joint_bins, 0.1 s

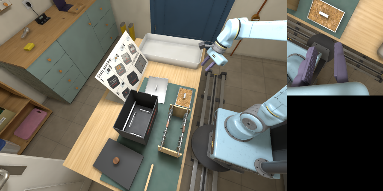R joints 41 -1 -2 119 11 74 64, 373 -171 245, 37 31 -88, 61 -80 -3, 32. Torso joints 460. Camera 464 389 785, 25 -45 -86, -94 -34 -9

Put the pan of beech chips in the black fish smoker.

125 134 131 129 126 126 119 113 128
